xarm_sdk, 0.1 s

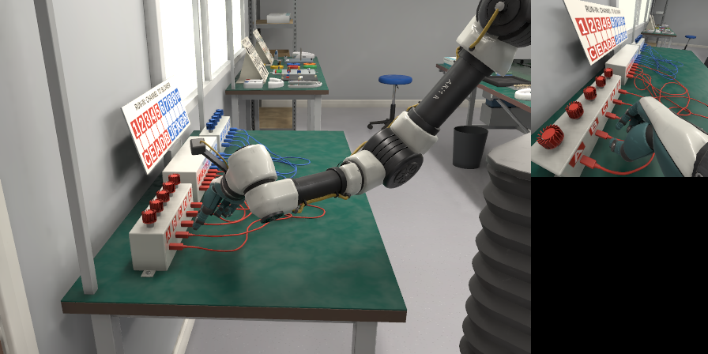R 421 -592 76, 41 -38 -83, -68 -73 0, 8, tips 15 30 124, 15 63 125, 6 44 74, -10 40 66, -22 39 59. Base. Camera 903 186 507, -61 -71 -35, -76 65 -1
arm.set_servo_cartesian([420.7, -592.2, 75.8, 179.7, -34.0, -42.9])
arm.set_gripper_position(72)
arm.move_thumb(15.1, 30.4, 124.4)
arm.move_index(15.3, 63.3, 125.4)
arm.move_middle(6.2, 43.8, 73.9)
arm.move_ring(-9.7, 40.1, 65.6)
arm.move_little(-21.5, 38.9, 59.3)
base.move(0.0, 0.0, 0.0)

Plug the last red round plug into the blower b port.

arm.set_servo_cartesian([404.9, -559.0, 96.5, 179.7, -31.5, -36.8])
arm.set_gripper_position(388)
arm.move_thumb(15.1, 1.4, 124.4)
arm.move_index(15.3, 92.3, 125.4)
arm.move_middle(6.2, 43.9, 73.3)
arm.move_ring(-9.8, 40.1, 64.9)
arm.move_little(-20.8, 39.8, 59.1)
base.move(0.2, -0.2, 0.0)
